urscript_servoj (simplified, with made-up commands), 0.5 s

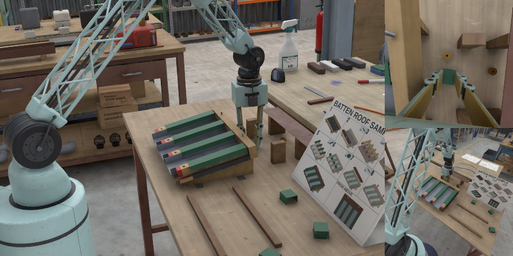R joints 31 42 101 0 37 -66, 706 -400 21, 0 0 -100, 58 -81 0, 36. Torso joints 34. Base. Camera -902 -1069 816, 80 46 -38, 47 -88 -6
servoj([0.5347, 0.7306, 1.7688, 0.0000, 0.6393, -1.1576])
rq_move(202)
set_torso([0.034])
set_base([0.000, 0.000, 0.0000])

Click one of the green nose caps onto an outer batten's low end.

servoj([0.5353, 0.6755, 1.7512, 0.0002, 0.7114, -1.1584])
rq_move(216)
set_base([0.000, 0.000, 0.0001])
